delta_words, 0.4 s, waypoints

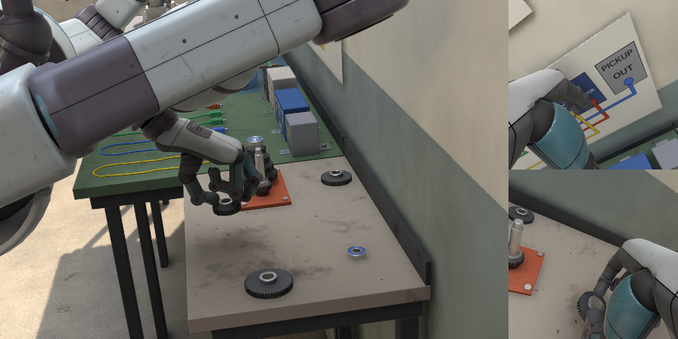R -95 504 1043, 7 100 3, 98 -6 -19, 8, tips 24 40 133, 26 80 135, 9 56 78. L 37 228 1498, 0 100 0, -99 0 -16, 119, tips 21 13 152, 30 -130 154, 6 -130 154. Camera 563, -4 39 92, 100 9 0

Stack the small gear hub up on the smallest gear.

R right 33 up 58 away 78 ccw 9 close 8t502513494i502488495m500500501 L right 0
